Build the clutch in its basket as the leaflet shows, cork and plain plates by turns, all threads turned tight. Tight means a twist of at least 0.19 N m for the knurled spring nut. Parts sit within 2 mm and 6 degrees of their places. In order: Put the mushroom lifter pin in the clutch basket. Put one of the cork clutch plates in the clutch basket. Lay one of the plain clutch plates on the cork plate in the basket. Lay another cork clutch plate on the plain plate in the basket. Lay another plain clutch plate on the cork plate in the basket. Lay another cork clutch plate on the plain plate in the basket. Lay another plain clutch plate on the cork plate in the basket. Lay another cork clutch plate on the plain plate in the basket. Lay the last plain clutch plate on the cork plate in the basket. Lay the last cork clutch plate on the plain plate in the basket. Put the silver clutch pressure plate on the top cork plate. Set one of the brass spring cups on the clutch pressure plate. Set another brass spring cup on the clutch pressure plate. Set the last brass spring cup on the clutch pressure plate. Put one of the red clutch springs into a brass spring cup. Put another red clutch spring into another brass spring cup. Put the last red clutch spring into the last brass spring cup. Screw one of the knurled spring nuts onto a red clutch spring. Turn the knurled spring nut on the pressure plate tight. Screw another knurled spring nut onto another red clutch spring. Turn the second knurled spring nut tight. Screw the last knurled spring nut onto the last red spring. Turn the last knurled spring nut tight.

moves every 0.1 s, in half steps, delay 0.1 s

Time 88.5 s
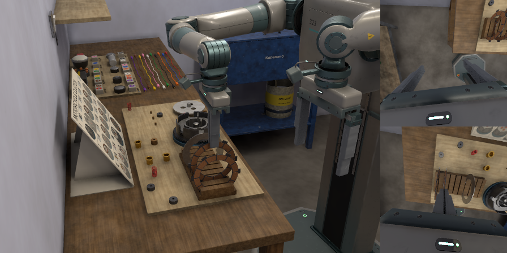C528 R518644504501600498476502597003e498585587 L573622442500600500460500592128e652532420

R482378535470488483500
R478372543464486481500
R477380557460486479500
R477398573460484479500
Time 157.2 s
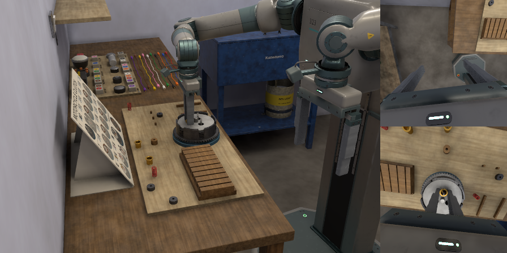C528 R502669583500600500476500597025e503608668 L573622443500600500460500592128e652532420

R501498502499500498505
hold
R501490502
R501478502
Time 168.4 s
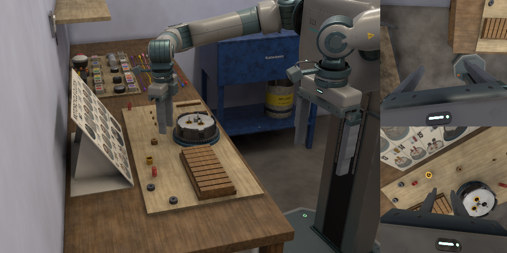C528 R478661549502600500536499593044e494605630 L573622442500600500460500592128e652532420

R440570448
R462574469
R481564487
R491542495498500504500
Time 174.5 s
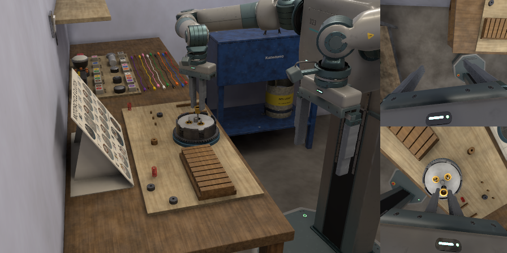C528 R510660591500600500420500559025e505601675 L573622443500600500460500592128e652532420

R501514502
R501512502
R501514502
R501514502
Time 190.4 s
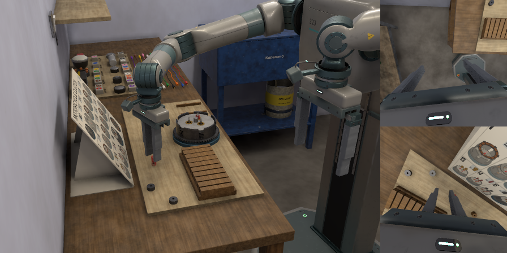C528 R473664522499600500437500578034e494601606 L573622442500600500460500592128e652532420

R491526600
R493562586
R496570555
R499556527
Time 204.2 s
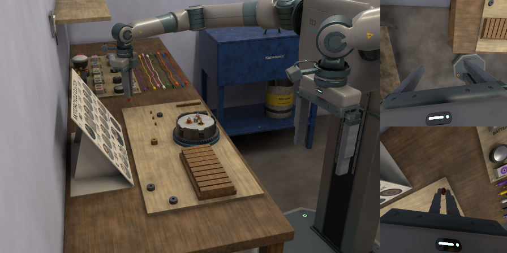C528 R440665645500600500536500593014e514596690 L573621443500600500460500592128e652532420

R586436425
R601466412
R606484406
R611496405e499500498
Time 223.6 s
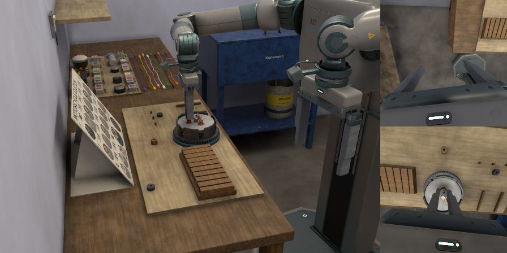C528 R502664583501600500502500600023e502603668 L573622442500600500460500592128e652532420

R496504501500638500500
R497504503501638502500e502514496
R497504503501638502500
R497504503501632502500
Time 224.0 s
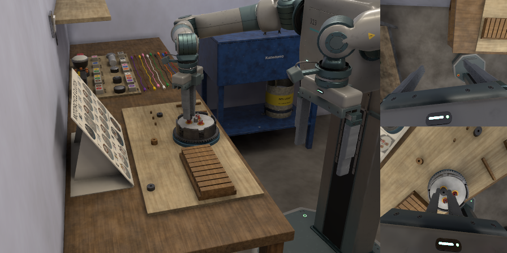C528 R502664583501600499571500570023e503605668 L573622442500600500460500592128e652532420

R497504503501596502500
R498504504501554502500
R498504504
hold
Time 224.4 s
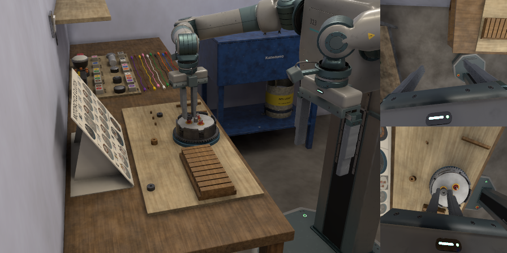C528 R502664583500600499593500536023e503607668 L573622442500600500460500592128e652532420

hold
hold
R497504505501456502510
R497502505501410502509
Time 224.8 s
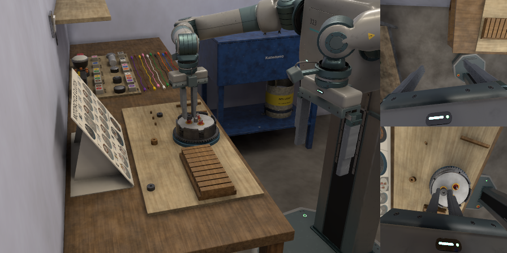C528 R502664583500600500592500539033e503607668 L573622442500600500460500592128e652532420

R497500505501372502500e496482501
R500496503501358502500
R501496502500356500500
R503498500500354500500
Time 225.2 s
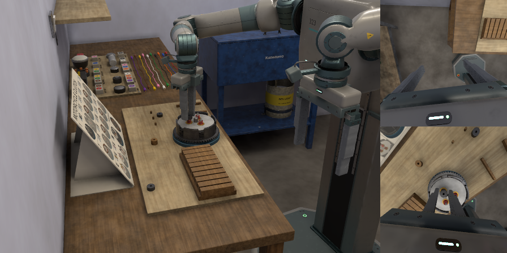C528 R501665584500600500541500591032e502604668 L573621443500600500460500592128e652532420

R501498502500354500500
R501500502500354500500e496484498
R501498502500354500500
R501498502500354500500
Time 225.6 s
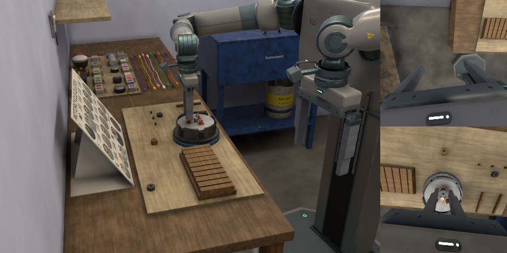C528 R501665584500600500461500592032e502602668 L573622443500600500460500592128e652532420

R503498503500354500500
R501498502500354500500
R501498502500356500500e496484495
R501498502502356499500
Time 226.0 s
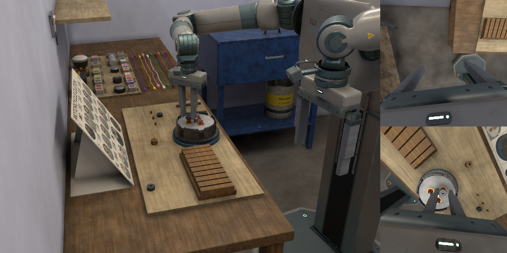C528 R501665584499600500406499534032e502600668 L573621443500600500460500592128e652532420

R501498502502356499500
R501500502502354499500
R501498502499354498500
R501500502499354498500e497482500
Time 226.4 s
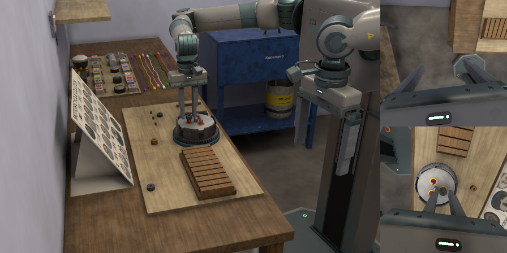C528 R501665584500600501411500455032e501598668 L573622442500600500460500592128e652532420

R501500502500354500500
R501498502500354500500
R501498502500354500500
R501498502500354500500
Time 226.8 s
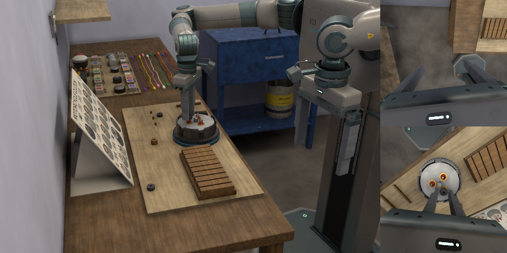C528 R501665584500600500473500404032e501595668 L573622443500600500460500592128e652532420

R501498502500354500500
R501498502500354500500
R501498502502354499500e496488495
R501500502502354499500
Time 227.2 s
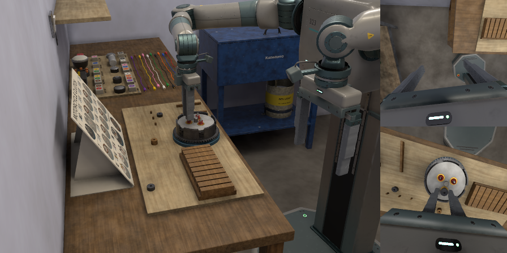C528 R501665584500600500552500415032e501594669 L573621443500600500460500592128e652532420

R503498500500354500500
R503500500500370500500
R503498503500446500500e498492501
R503498503500536500468
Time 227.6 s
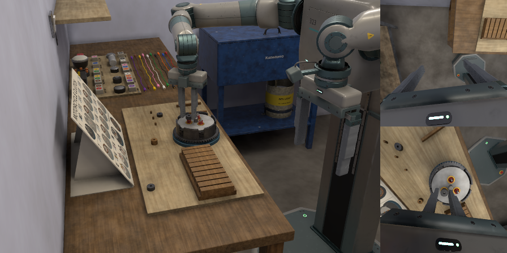C528 R501665584500600500595500469032e500592668 L573622443500600500460500592128e652532420

R501498502500606500500
R501498502501636502500
R497498503501646502500
R497498503501648502500e500508500
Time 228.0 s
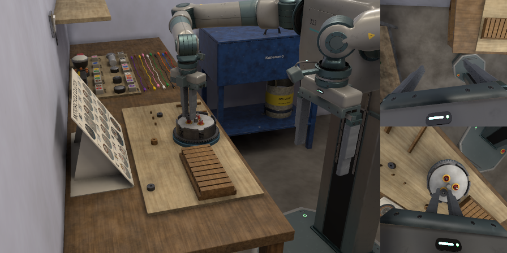C528 R502665584501600500558500418023e501594668 L573621442500600500460500592128e652532420

R497498503500648503500
R497498503500648503500
R495498504501648502500
R495498504501650502500
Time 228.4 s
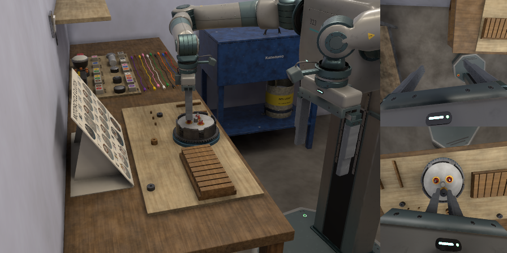C528 R502665583501600500479500402023e501595668 L573622442500600500460500592128e652532420

R495498504501650502500e500510497
R495498504501650502500
R495500504501648502500
R497500505501648502500
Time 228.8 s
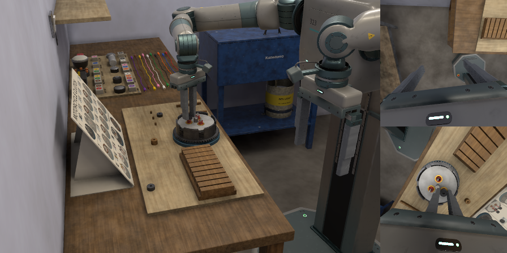C528 R502665583501600500414500450023e501597669 L573622442500600500460500592128e652532420

R497500505501648502500
R497500505501648502500e501510494
R497500505501650502500
R497500505501650502500
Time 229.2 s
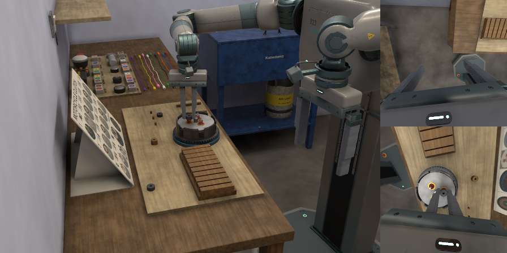C528 R501665583500600500404500529023e502599669 L573622442500600500460500592128e652532420

R498500504501650502500
R498500504501648502500
R498500504501648502500e501512494
R498500504501648502500
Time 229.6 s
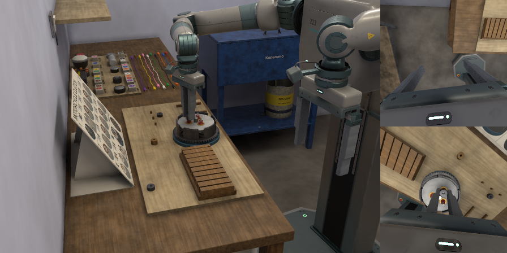C528 R501665583500600500457500590023e502602668 L573622442500600500460500592128e652532420

R498500504501648502500
R498500504501648502500
R498500504500648500500e502516493
R498500504500648500500
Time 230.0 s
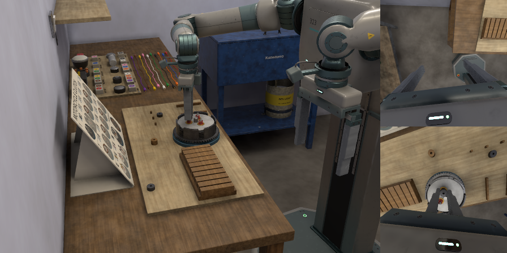C528 R501665583500600500537500593023e503604668 L573622442500600500460500592128e652532420

R498500504500648500500
R498500504500642500500e502512496
R500500503501604502500
hold
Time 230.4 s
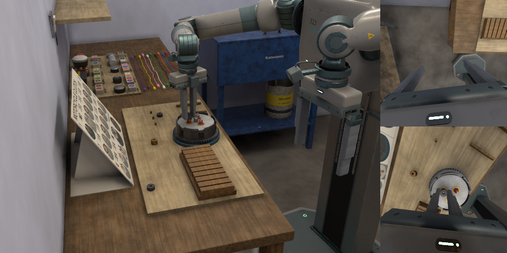C528 R501665584500600500591500541023e503606668 L573622442500600500460500592128e652532420

hold
hold
R497500503500502500500
hold
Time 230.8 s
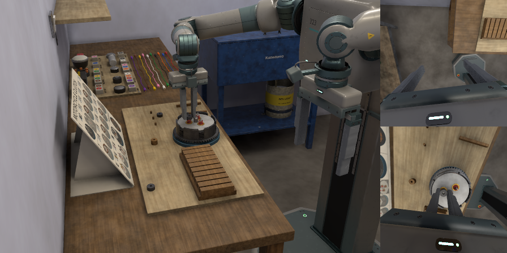C528 R501665584500600500595500532023e503607668 L573622442500600500460500592128e652532420

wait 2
R498498501500456500510
R498496501500410500509
R497496500500372500500
R500496500500358500500
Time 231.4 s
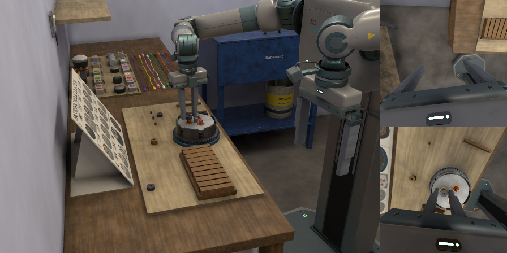C528 R501665584500600500582500557032e503606668 L573622442500600500460500592128e652532420

R503498500500354500500e495482497
R504498502500352500500
R501498502500352500500
R501498502500354500500
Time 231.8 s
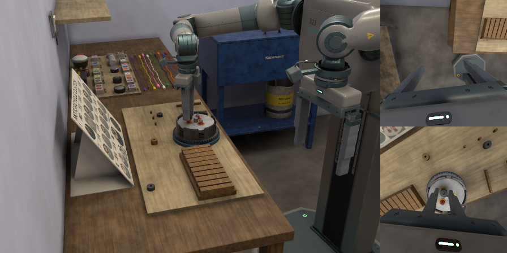C528 R501665583500600500514500599032e502603668 L573622443500600500460500592128e652532420

R501498502500354500500
R501498502500354500500e496484498
R501500502500354500500
R501498502500354500500
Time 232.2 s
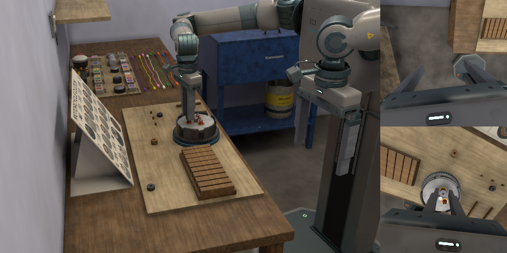C528 R501665584500600500437499578032e502601668 L573622443500600500460500592128e652532420

R501498502500354500500
R501498502500352500500
R501498502500352500500e497484500
R501498502502352499500
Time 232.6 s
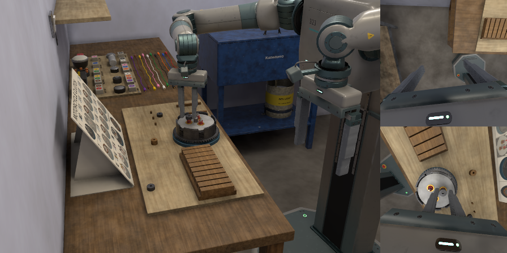C528 R501665583500600500400499506032e501599668 L573622443500600500460500592128e652532420

R501498502502354499500
R501498502502354499500
R501500502499354498500
R501498502499354498500e497486497
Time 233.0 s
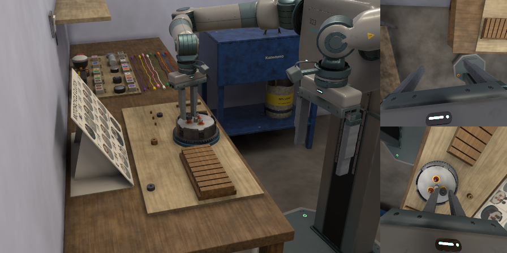C528 R501665583500600501428500430032e501597668 L573622442500600500460500592128e652532420

R501498502499354498500
R501498502500354500500
R501500502500354500500
R501498502500352500500
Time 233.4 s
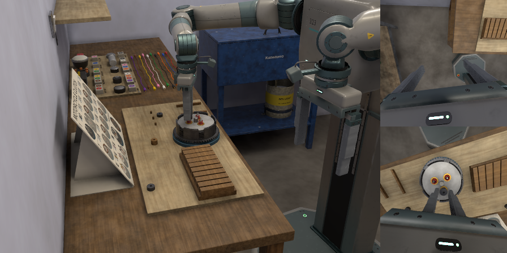C528 R501665583500600500502500400032e501595668 L573622443500600500460500592128e652532420

R501498502500352500500e497486500
R501498502500354500500
R501498502500354500500
R503498500500368500500
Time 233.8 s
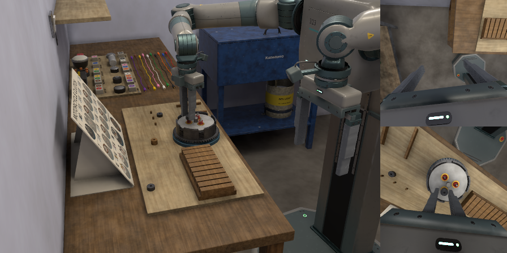C528 R501665583500600500575500434032e500593668 L573621443500600500460500592128e652532420

R501498502500444500500
R501500502500534500468e499498498
R501500502500606500500
R501500502500636500500
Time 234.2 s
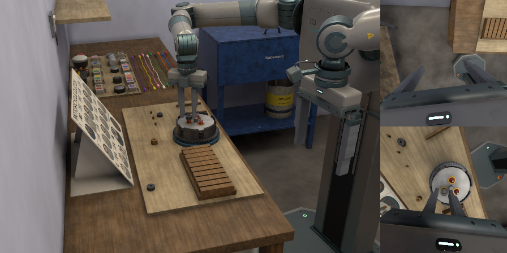C528 R501665583500600500589500455032e500592668 L573622443500600500460500592128e652532420

R501498502500644500500
R501498502500646500500
R500498503501648502500
R500498503501648502500e500512497
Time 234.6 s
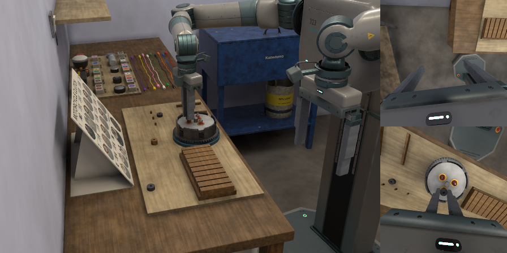C528 R501665583501600500530500404024e501595669 L573622442500600500460500592128e652532420

R501498502501646502500
R501498502501646502500
R501498502501646502500e499510493
R500498500500646500500
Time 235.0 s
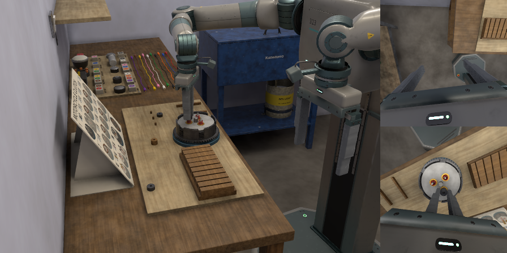C528 R501665584500600500450500414024e501597668 L573621443500600500460500592128e652532420

R500498500500646500500
R500498500500648500500
R499498498500648500500e500510497
R499498498500648500500
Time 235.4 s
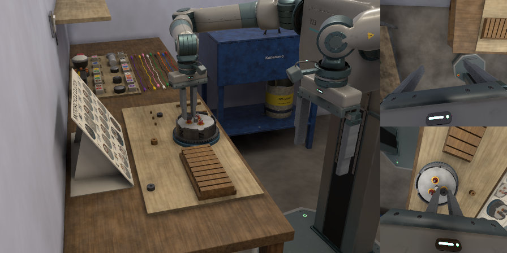C528 R501665584500600500402500479024e501599668 L573621443500600500460500592128e652532420

R499498498500646500500
R496498498500646503500
R496498498500646503500
R496498498500648503500e502514499
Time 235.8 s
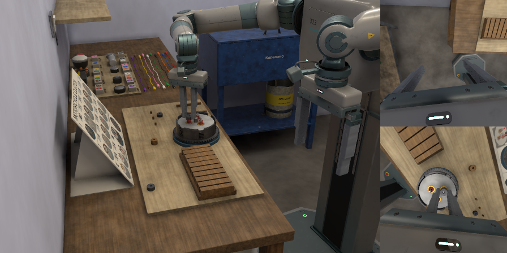C528 R502665584501600501418500557024e502601668 L573621443500600500460500592128e652532420

R494498499500648503500
R494498499500648503500
R494500499501646504500
R494500499503646503500e499510496
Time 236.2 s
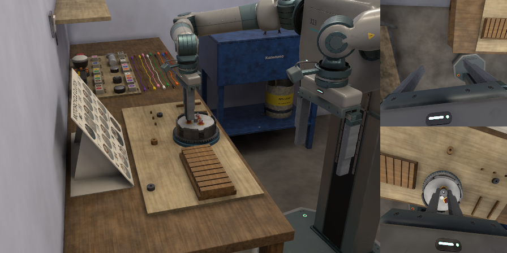C528 R502665583501600500487500599024e502604668 L573622442500600500460500592128e652532420

R494500502503646503500
R494500502501648502500
R494500502501648502500
R494500502501640502500
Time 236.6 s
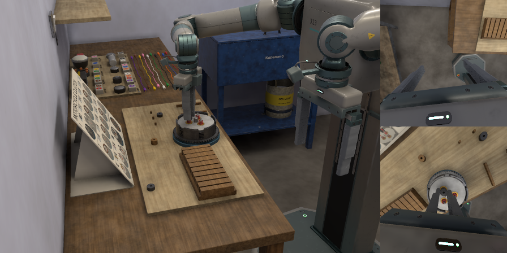C528 R502665583501600500564500577024e503606668 L573622442500600500460500592128e652532420

R495500504501602502500
hold
hold
hold
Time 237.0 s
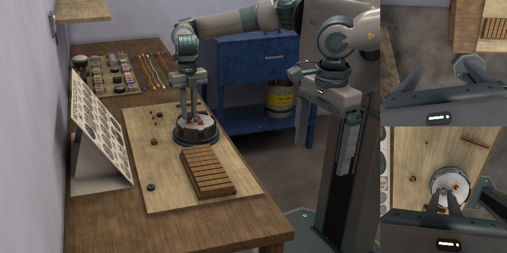C528 R502665583501600499594500533024e503608668 L573622442500600500460500592128e652532420

hold
hold
R497498505503454503510
R495496507504408502508e492480494
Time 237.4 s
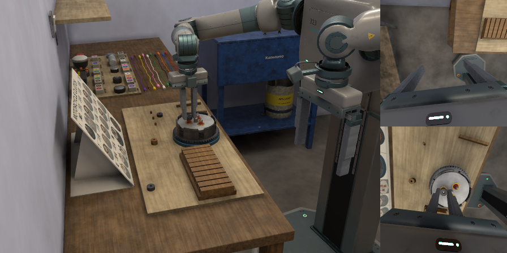C528 R502665583501600499595500532024e503607668 L573622442500600500460500592128e652532420

R495496507504370502500
R500496503503356500500
R503498500500354500500
R503498500500354500500
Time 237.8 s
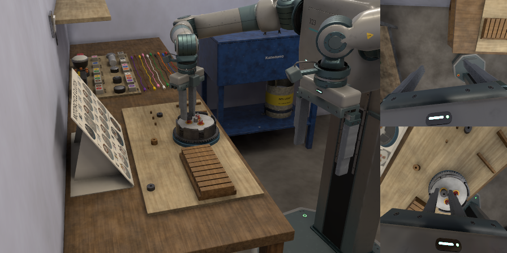C528 R501665584500600501553499585032e502604668 L573622443500600500460500592128e652532420

R501498502502354499500
R501498502502354499500e494480499
R501498502500352497500
R501498502500352497500
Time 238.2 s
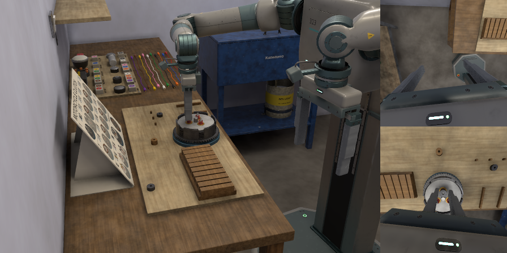C528 R501665584499600501474498596032e502601668 L573622443500600500460500592128e652532420

R503498503500354497500
R501498502499354498500
R501498502499354498500
R503498500500354500500e496484495
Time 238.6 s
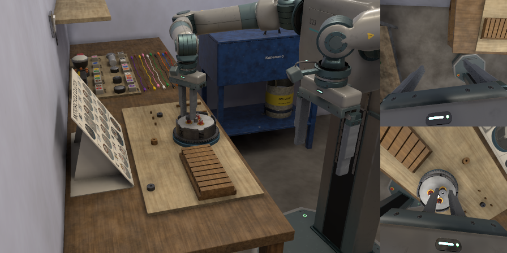C528 R501665584500600501411499546032e501600668 L573622443500600500460500592128e652532420

R501498502502354499500
R501498502502354499500
R501498502500352497500
R501500502500352497500
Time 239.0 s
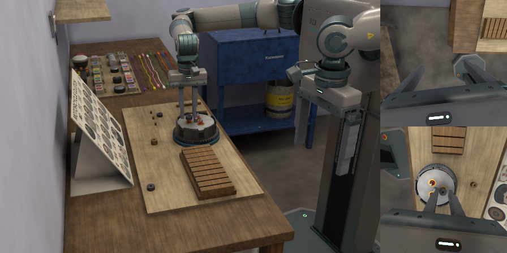C528 R501664584499600501406500465032e501597668 L573622442500600500460500592128e652532420

R501500502502354499500e496484498
R501498502500354500500
R501498502500354500500
R501498502500354497500
